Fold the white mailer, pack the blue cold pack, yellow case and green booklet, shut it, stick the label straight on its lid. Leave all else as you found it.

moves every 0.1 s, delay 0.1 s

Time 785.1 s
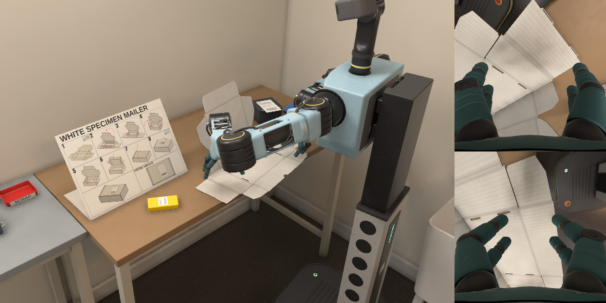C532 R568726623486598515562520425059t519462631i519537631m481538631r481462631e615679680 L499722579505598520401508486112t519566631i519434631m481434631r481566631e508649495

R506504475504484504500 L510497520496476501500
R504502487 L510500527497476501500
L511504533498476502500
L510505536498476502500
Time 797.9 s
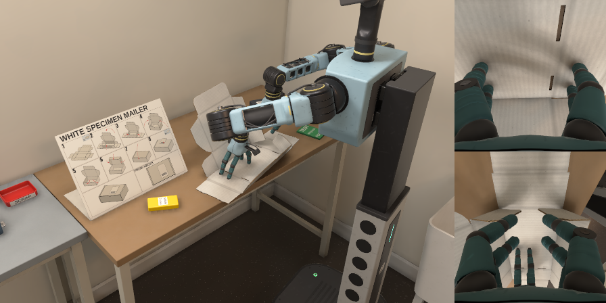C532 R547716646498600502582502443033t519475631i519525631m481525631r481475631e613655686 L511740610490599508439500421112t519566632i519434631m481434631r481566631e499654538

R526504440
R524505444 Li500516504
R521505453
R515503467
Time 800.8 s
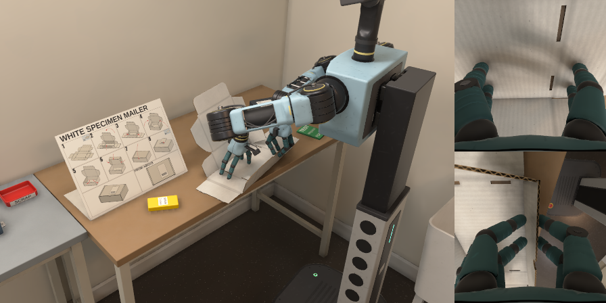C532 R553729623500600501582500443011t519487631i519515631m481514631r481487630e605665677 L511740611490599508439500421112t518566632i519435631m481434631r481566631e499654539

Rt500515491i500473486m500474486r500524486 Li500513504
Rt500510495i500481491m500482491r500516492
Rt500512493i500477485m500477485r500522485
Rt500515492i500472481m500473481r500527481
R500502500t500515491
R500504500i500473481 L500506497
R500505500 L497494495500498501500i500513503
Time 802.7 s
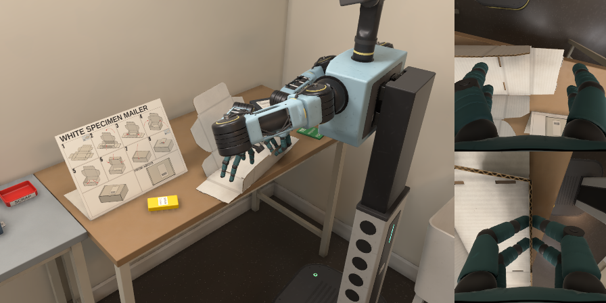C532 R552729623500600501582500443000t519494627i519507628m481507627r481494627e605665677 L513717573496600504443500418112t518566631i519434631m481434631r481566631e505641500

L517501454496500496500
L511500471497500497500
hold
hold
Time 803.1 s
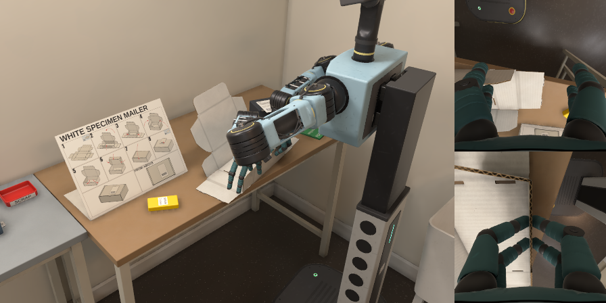C532 R552729623500600501582500443000t519494627i519507628m481507627r481494627e605665677 L518717558500600500443500418112t518566631i519434631m481434631r481566631e515638486

L501500499
hold
hold
L501514499
L500529500
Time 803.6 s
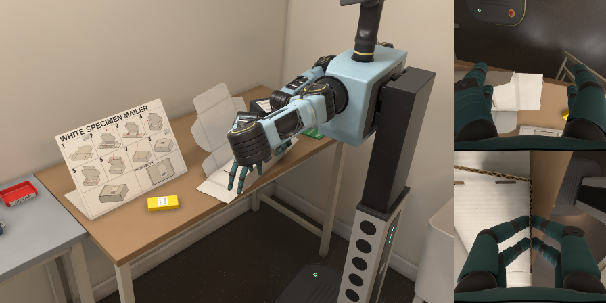C532 R552729623500600501582500443000t519494627i519507628m481507627r481494627e605665677 L518717558500600500443500418112t518566631i519434631m481434631r481566631e515638486

L498541501
L495542503
L489531508
L483519513e486505518
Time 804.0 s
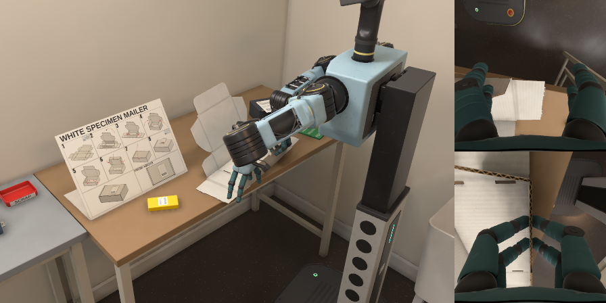C532 R552729623500600501582500443000t519494627i519507628m481507627r481494627e605665677 L517728558500600499443500418112t518566631i519434631m481434631r481566631e512641489

L478508519
L476503524
L477500531
L481499538
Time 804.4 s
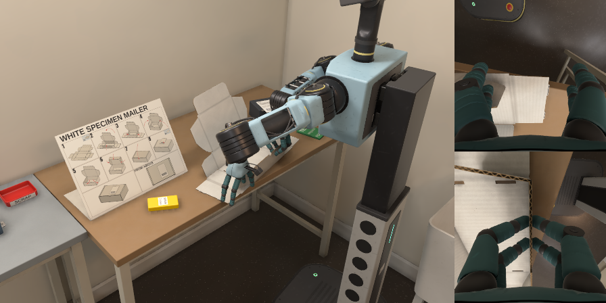C532 R552729623500600501582500443000t519494627i519507628m481507627r481494627e605665677 L511733563501600500443500418112t518566631i519434631m481434631r481566631e508643496

L492499544
Rt500513493r500527480 L504499546
L516499542
L524499537m500498499e489506537
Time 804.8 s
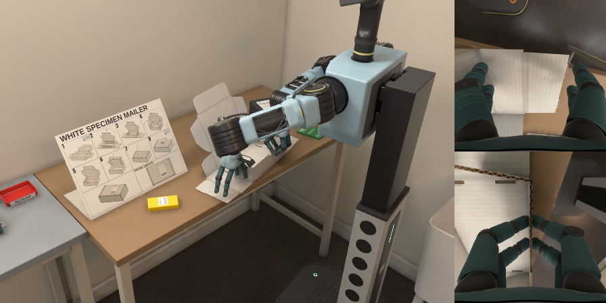C532 R552729623500600501582500442000t519494627i519507628m481507627r481494627e605665677 L507733577501600499443500418112t518566631i519434631m481435632r481566631e502646508

L526500530i500497499
L522500522i500495498m500499500
L505500503i500494498
L485500483m500501500
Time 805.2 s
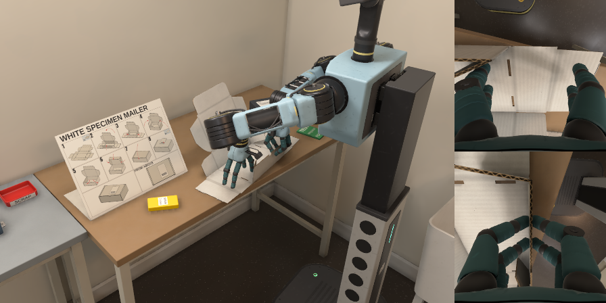C532 R552729623500600501582500442000t519494627i519507628m481507627r481494627e605665677 L514733588500600499443499418112t518566631i519437632m481433631r481566631e499648519

L466500469i500496498m500501500
L453500465i500498499
L443501473i500499500
L437502482i500501501
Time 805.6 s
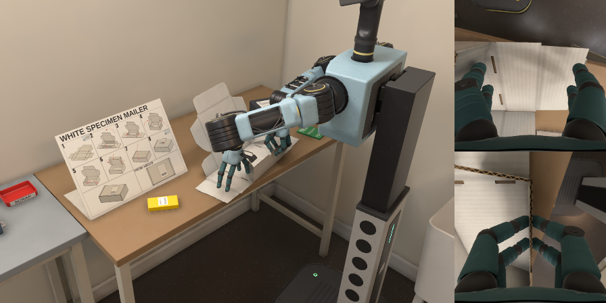C532 R552729623500600501582500442000t519494627i519507628m481507627r481494627e605665677 L506733581500600500443500418112t518566631i519432630m481434631r481566631e501646512

L434502491i500502501
L433503497499500499500
L435504508497500497500e490503533
L439505521496500495500i500501500e488506550
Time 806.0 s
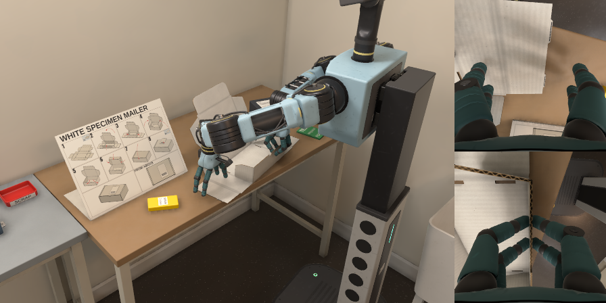C532 R552729623500600501582500442000t519494627i519507628m481507627r481494627e605665677 L485734576501600500443500418112t518566631i519433631m481434631r481566631e501645510

L449506534494500493500
L463506541494500493500
L488505537495500494500
L510504526497500496500
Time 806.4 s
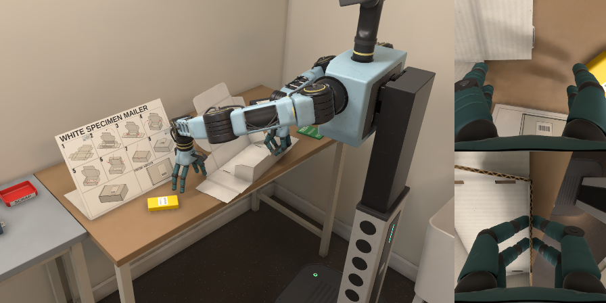C532 R552729623500600501582500442000t519494627i519507628m481507627r481494627e605665677 L467736585509599494443500418112t518566631i519434631m481434631r481566631e498648529

Rt500512494i500472480 L526502510
L533501498i500491497
L537500491i500486496
L539500491501500502500i500483494
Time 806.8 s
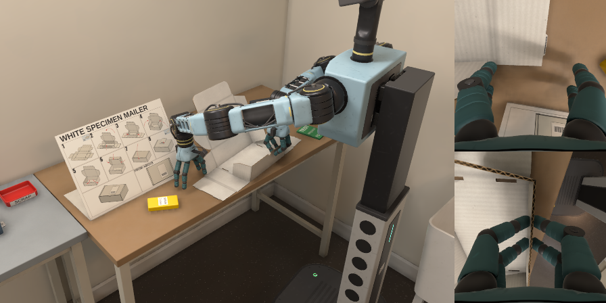C532 R552729623500600501581500442000t519494627i519507628m481505627r481493627e605665677 L471737589513599491443500418104t518566631i519446635m481434631r481566631e498650534

L542500496504500507500i500481493
Ri500471479m500476483 L544498502508500512500i500482493e502490470
L541496512511500516500i500485493
L537495521512500516500i500490495
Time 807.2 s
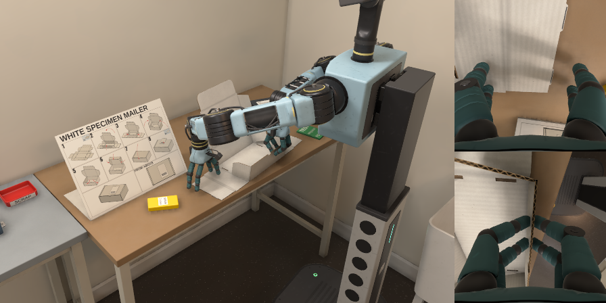C532 R552729623500600501581501442000t519495626i519507628m481505627r481493627e605665677 L483737587506600495443499418112t518566631i519433631m481434631r481566631e498648524

L531497529509500512500i500495497
L525499535507500508500i500498499
L520502534504500505500i500501501
L515502528503500503500i500506503
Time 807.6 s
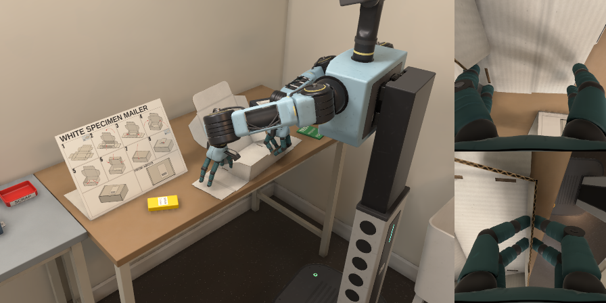C532 R552729623500600501581501441000t519495626i519507628m481505627r481493627e605665677 L493736595491599506443500418112t518566631i519425627m481436631r481566631e498648523

L504498505502500502500i500508504m500496499
L491493480i500508504
L481490457502500500500i500505502m500496499e505487456
L478489443502500498500e510484444
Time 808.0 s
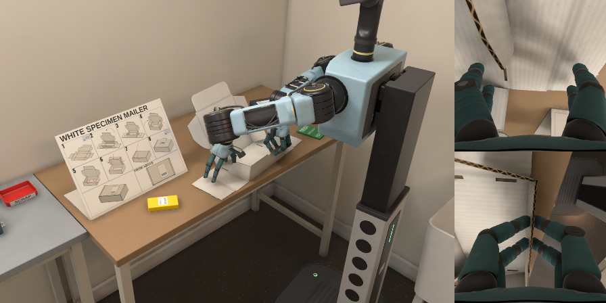C532 R552729623500600501581500442000t519495626i519507628m481505627r481493627e605665677 L495736599487599509443500418112t518566631i519431630m481434631r481566631e498648525

L480489437502500495500e515482441
L482489434502500492500m500501500
L484490434503500490500
L483491433504500489500
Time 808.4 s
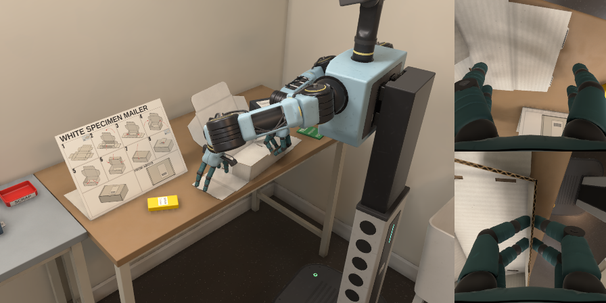C532 R552729623500600501581501442000t519495626i519507628m481505627r481493627e605665677 L488732580492599512443505418112t518566631i519434631m481432631r481566631e502643506

L480492435505501489500
L477493439506501490500
L476494449506500492500
L478495461506500494500
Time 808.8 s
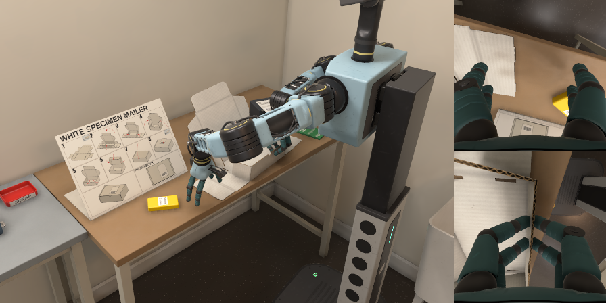C532 R552729623500600501581501442000t519495626i519507628m481505627r481493627e605665677 L482729558504598517444517419112t518566631i519434631m481434631r481566631e512639490

L486497477
L493498489
Rt500511495i500471478m500476484r500529479
L500499499500500500500
